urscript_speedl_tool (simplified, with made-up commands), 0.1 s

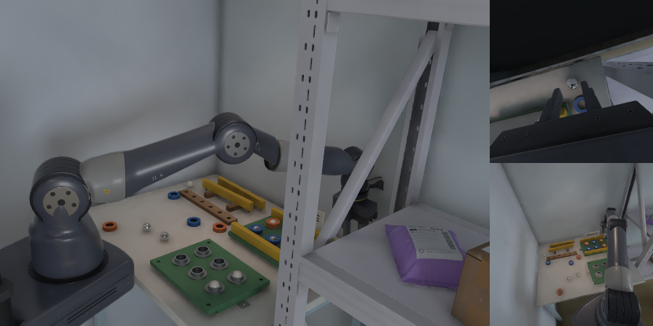R 324 625 1111, 13 98 11, 65 0 -76, 37. Base. Camera 1481, 2 36 93, 100 -5 0

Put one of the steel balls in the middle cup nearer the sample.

speedl(in_tool([0.000, 0.000, 0.000, 0.00, 0.00, 0.00]), a=5)
rq_move(169)
set_base([0.000, 0.000, 0.00])
